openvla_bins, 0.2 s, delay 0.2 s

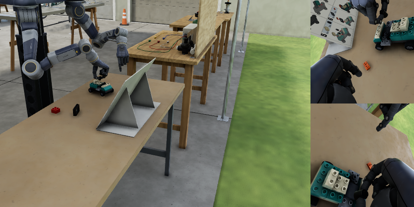R -328 -141 1770, -6 95 30, 70 -18 69, 4, tips 18 33 106, 19 59 107, 6 45 63, -10 43 56, -22 41 51. L -231 -237 1943, -4 92 40, -16 -40 90, 55, tips 15 1 124, 15 -94 126, 6 -43 74, -10 -40 66, -22 -39 59. Base. Camera 684, 4 -92 -40

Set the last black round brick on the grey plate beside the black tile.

127 130 128 130 132 125 0 128 128 128 128 128 128 128 128 128 128 128 128 128 128 128 128 128 128 128 128 128 144 128 128 128 128 128 128 128 128 128 128 128 128 128 128 128 128 128 128
